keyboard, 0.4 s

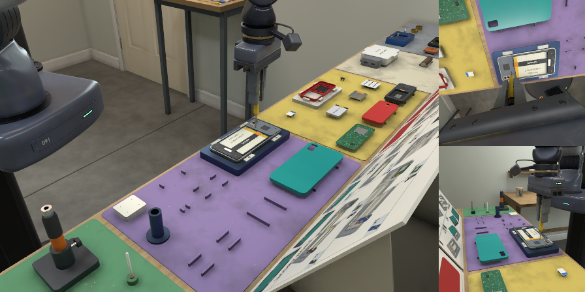R 74 349 717, 0 100 0, -56 0 -83, 11. Base. Camera 449, -1 55 83, 100 1 0

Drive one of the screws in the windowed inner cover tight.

> d2 w1 e50 x11
